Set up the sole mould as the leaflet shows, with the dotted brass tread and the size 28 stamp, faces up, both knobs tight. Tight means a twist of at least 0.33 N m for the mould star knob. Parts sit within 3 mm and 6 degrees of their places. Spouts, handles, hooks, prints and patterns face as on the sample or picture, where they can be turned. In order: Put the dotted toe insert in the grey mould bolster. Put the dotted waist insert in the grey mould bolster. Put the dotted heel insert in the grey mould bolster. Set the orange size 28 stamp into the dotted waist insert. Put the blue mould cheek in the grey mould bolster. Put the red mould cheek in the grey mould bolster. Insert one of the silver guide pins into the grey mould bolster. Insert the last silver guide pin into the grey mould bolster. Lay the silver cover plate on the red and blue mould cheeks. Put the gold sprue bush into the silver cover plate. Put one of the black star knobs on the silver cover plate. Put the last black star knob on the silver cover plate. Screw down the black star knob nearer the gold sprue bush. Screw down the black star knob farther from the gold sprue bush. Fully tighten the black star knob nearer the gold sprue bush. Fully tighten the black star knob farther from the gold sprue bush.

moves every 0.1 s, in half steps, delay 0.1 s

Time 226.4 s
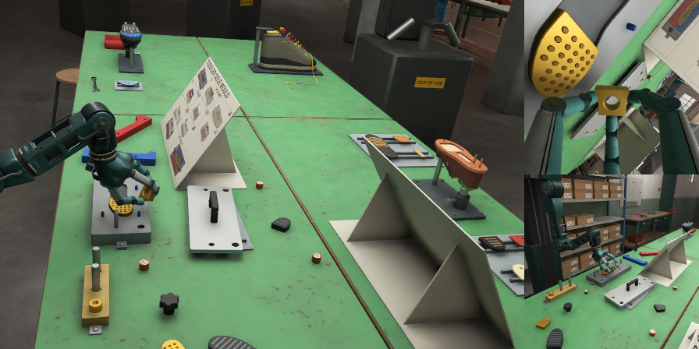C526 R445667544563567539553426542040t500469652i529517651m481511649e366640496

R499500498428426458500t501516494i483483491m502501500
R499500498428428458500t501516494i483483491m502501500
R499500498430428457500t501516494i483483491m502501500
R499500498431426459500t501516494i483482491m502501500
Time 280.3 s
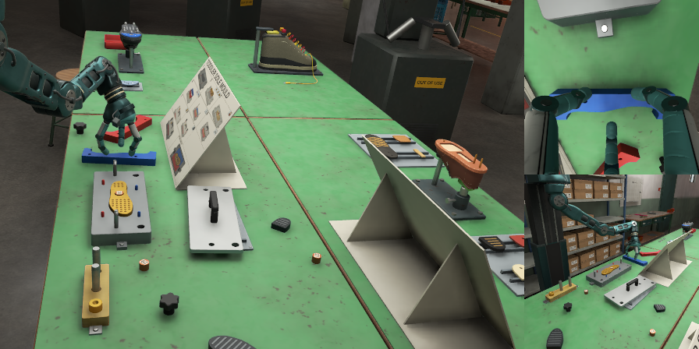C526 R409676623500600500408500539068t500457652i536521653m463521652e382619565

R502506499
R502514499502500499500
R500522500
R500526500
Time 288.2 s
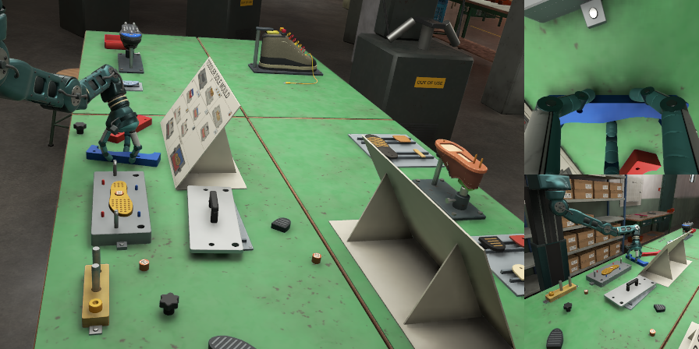C526 R411683626500600500415500553056t500465653i532519652m468518653e384618571

Rt500505498i496498499m506497498
Rt500514494i484491493m519489491
Rt500523489i473485485m531482482
Rt500525488i471483483m535480479
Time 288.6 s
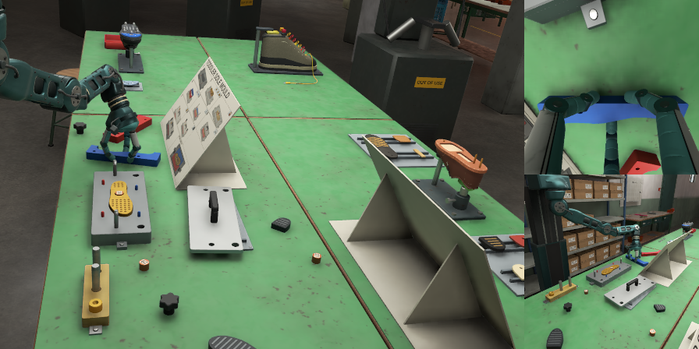C526 R411683626500600500415500553044t500471652i526515652m472516653e384618571

Ri475486486m536479478
Ri478487486m535480480
Rt500515492
R500498500498500501500t500515492
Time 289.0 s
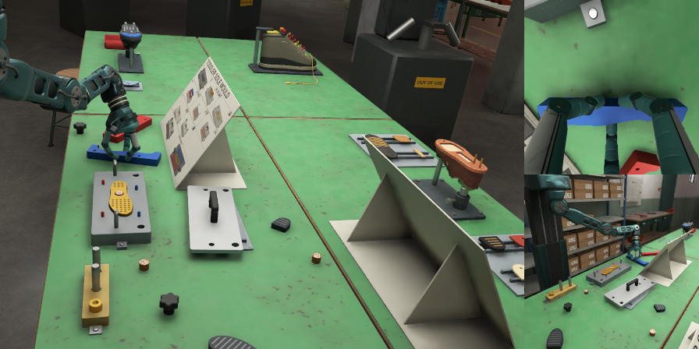C526 R411683626500600500415500553033t500480649i517510649m470518653e384618571

hold
hold
R500490500
R501480502500500500500
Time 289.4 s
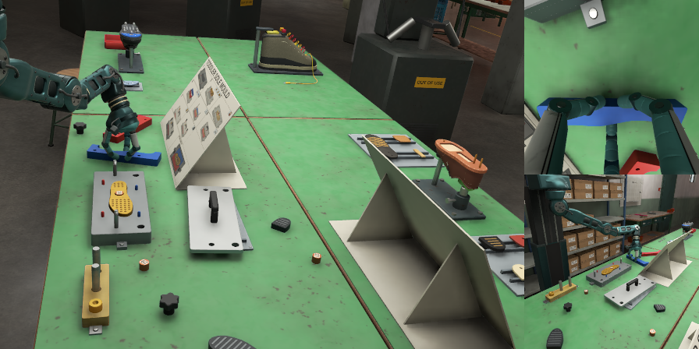C526 R411683626500600500415500553033t500481649i517510648m469518653e384618571

R501464506504502498500
R500448515507504497500i483490489
R500440530515508495500
R501446546524514494500
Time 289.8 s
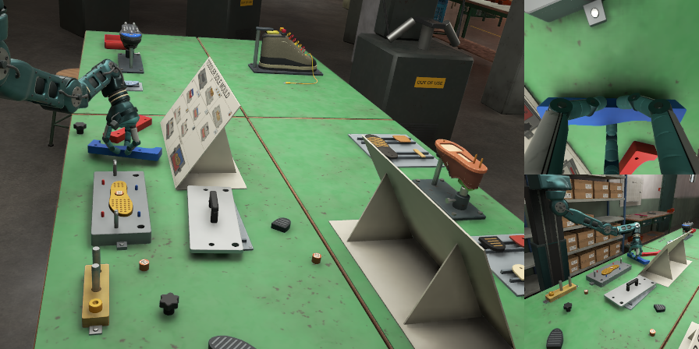C526 R411678628500600502416499554031t500483648i515509648m468518653e384618571

R500464555530516493500
R500478559532516494500
R502484558532516494500
R507482556533516496500
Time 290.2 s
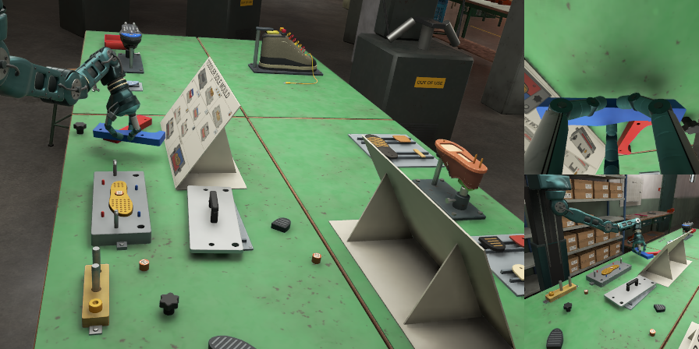C526 R411671639506598520422491562031t500483648i515509648m468518653e383614573

R510480548532516499500
R514474542532516499500
R518466531531516497500
R523462518528516499500
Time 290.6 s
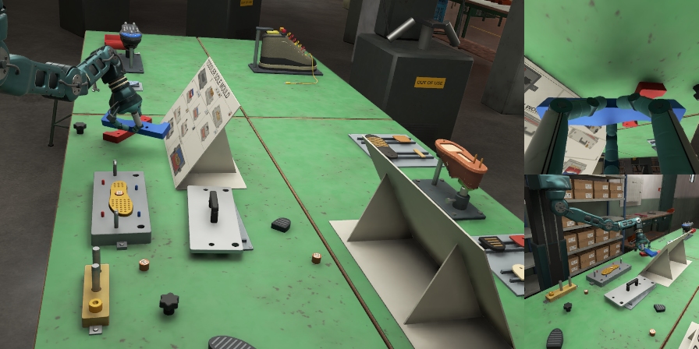C526 R413668651511590541430478568031t500483648i515509648m468518653e383612574

R530464498522516499500
R530464484516516502500
R523474479508512503500
R515480485505514506500
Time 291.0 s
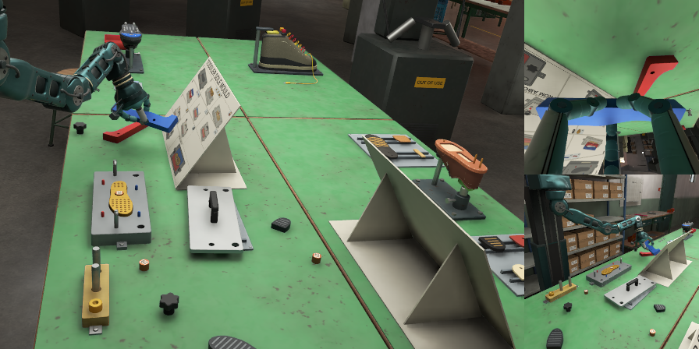C526 R420660652517583554440466572031t500483648i515509647m468518653e386619570

R505488491510538522500
R501492497516566541500
R501494497519580553500
R500492496520584555500
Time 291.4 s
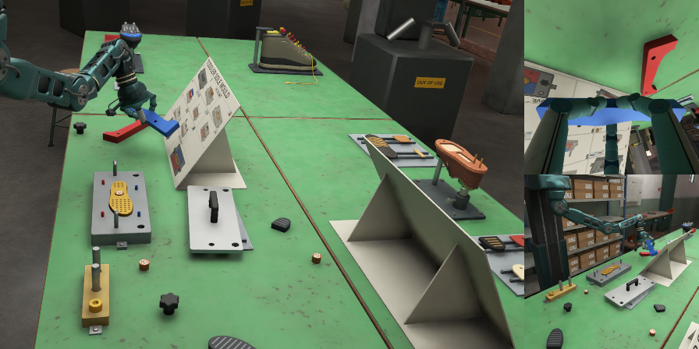C526 R421659651518582554476451584031t500483648i515509647m468518653e391613571

R500492496520584555500
R500494496520584555500
R500494496520584555500
R499494498520584555500
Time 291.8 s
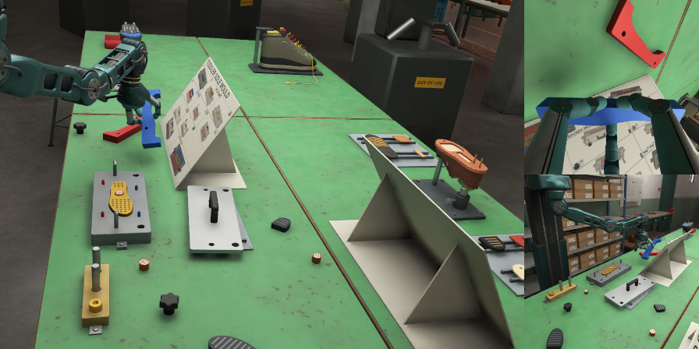C526 R421659651518582554540444572030t500483648i515508647m468518653e396612570

R499494498520582555500
R498494496520582555500
R498494496521584556500
R498494496521584556500
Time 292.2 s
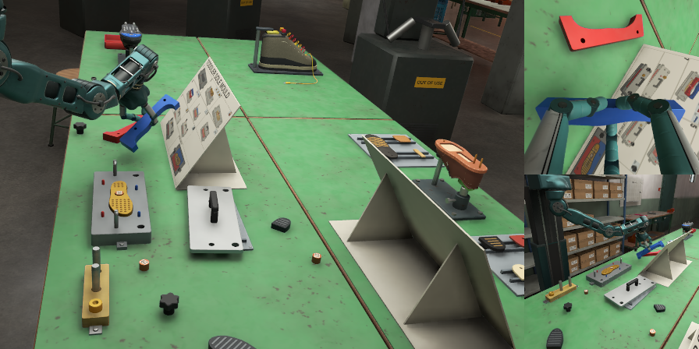C526 R421659651518582554594469515029t500484647i514508647m468519653e401623562

R498494496520582555500
R498494496520582555500
R498492496520582555500
R498492496518578551500t500509495m538478479
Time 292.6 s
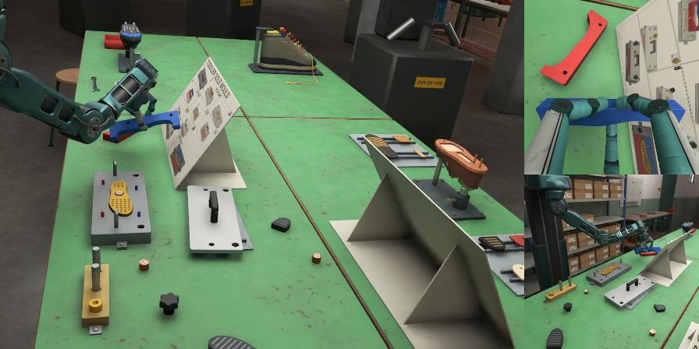C526 R422659651518582554592506461028t500485647i513508647m468519653e400632556

R502490490512552532500
R509486481506524513500
R523480463501514506500
R535478447496516506500
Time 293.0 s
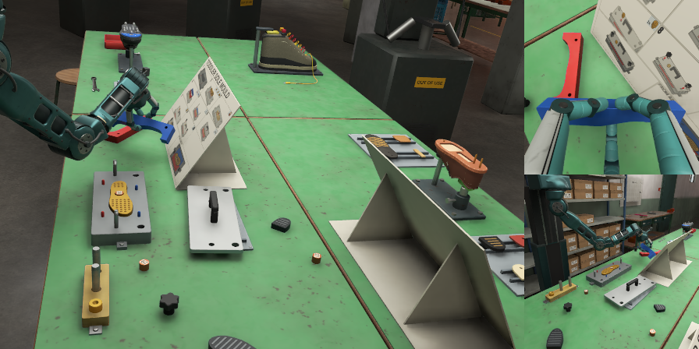C526 R422659649518582554566531431028t500485646i513507647m467519654e396640550

R543476426493522510500
R545478410489526514500
R539480397487530515500
R533484393484530514500
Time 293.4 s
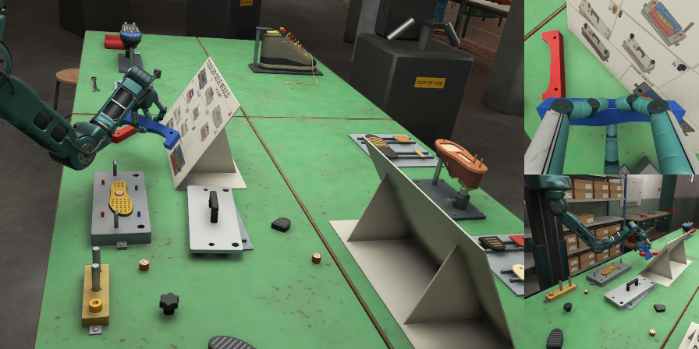C526 R431655635520586547552531420028t500485646i513507647m467519654e399644544

R525490388483530516500
R520492388483528516500
R512498385481528517500
R508500385481530517500
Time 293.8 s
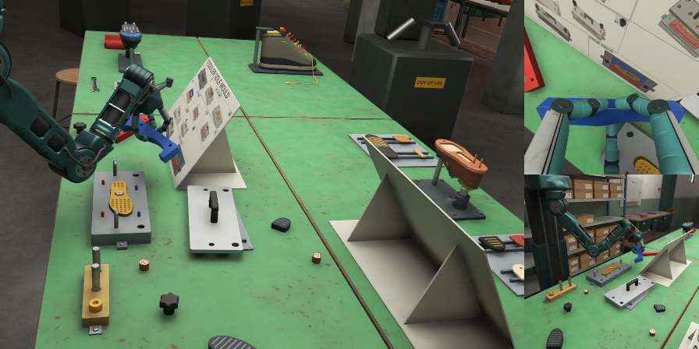C526 R437654611519593533530526408028t500486646i513507647m467519654e401648536

R501502385481530517500
R500504386481530517500
R499510389483532516500
R499516389483532516500
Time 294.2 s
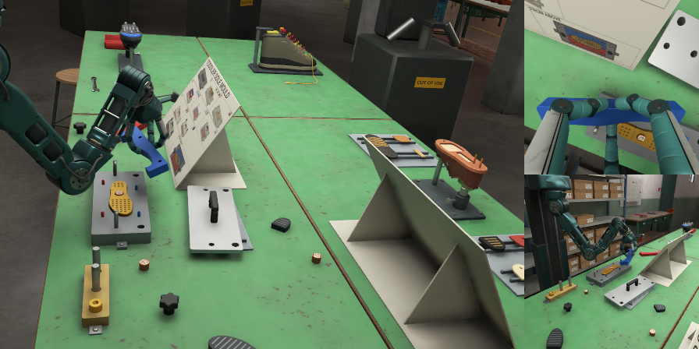C526 R438655587513598517506517402028t500486646i513507647m467519654e402652528

R498524393483532516500
R498530402485530515500
R497540425488524512500
R497546449491518509500
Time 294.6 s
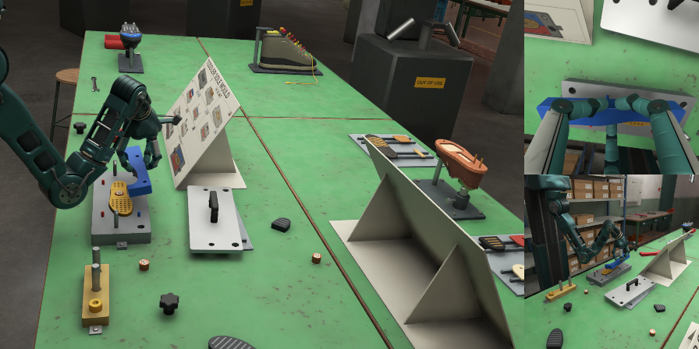C526 R438661564504600505481506402028t500486646i513507647m467519654e400656519

R497538473494510505500
R500524489
R499510498
hold
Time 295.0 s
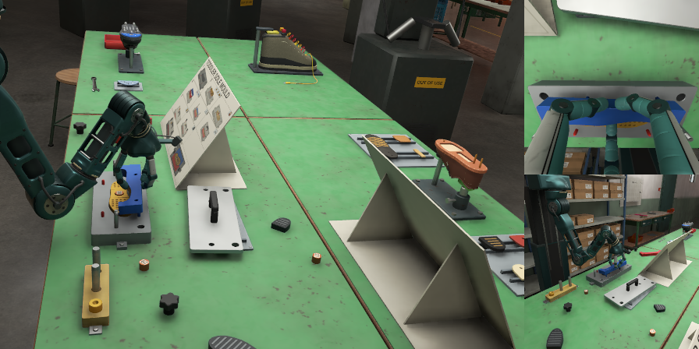C526 R438670557501600500473501404028t500486646i513507647m467519654e395659513

hold
hold
hold
R500494500499500503500
R499492498
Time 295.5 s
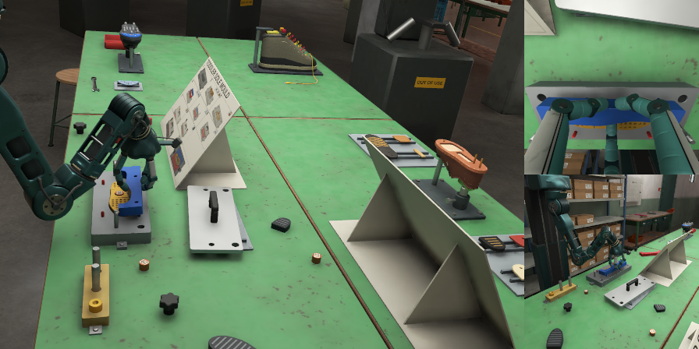C526 R438671557501600500473500404028t500486646i513507647m467519654e394659513

R497492499501500502500
hold
hold
hold
R504496498500498504500
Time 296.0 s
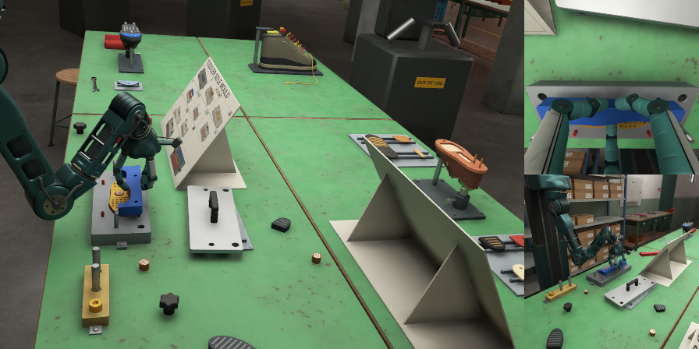C526 R438670557500600500473500404028t500486646i513507647m467519654e395659513

R505500498499496507500
R505504498
R502508499499498503500
R499510498
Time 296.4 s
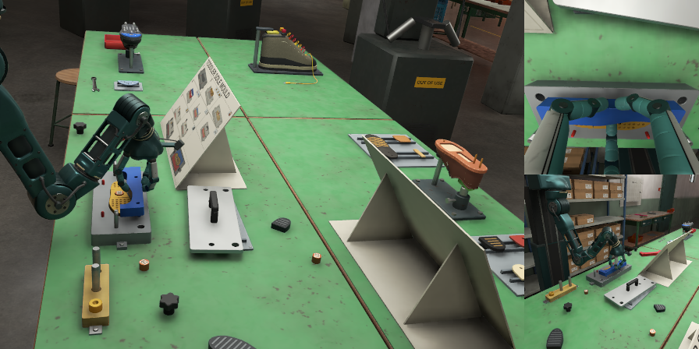C526 R439671557497600500475499403028t500486646i513507647m467519654e396659513

R499508498
R499502498
hold
hold
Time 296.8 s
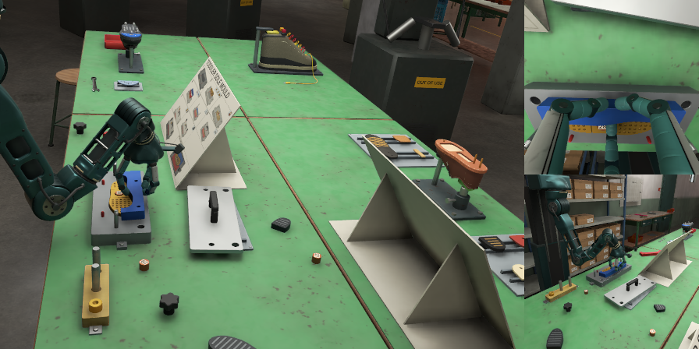C526 R439674557497600499475498403028t500486646i513507647m467519654e395659512

R499500498t500508496i486492491
Rt500500499i494497496m530483486
Rt500485504i510506503m512493495
Rt500474506i522513506m498501499
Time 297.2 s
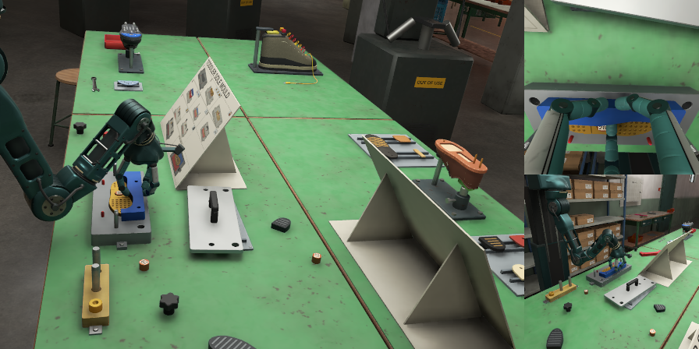C526 R439674557497600499475499403029t500485647i513507647m467519654e394659512

Rt500474506i524514506m496502499
Rt500482503i520512504m495503500
R500500500500500500500t500494501i508505501m496502500
Ri501501500m499501500
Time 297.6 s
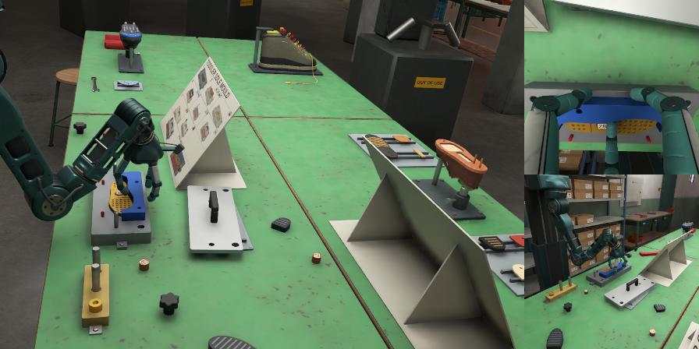C526 R438674557497600499475499403068t500457653i537521653m464521653e395659512

Rt500502500
hold
hold
hold
